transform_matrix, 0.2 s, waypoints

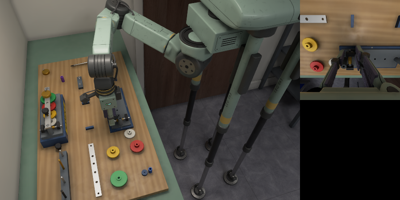R 582 78 66, 0 0 -100, -5 -100 0, 31. Base. Camera 634 658 791, -22 -63 -74, -95 33 1
matrix: 0.999 -0.049 -0.004 0.582 -0.049 -0.999 -0.002 0.078 -0.003 0.002 -1.000 0.066; gripper: 0.031
base: 0.000 0.000 0.000

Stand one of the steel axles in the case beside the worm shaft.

matrix: 0.999 -0.048 -0.003 0.599 -0.049 -0.999 -0.002 0.085 -0.003 0.002 -1.000 0.100; gripper: 0.018
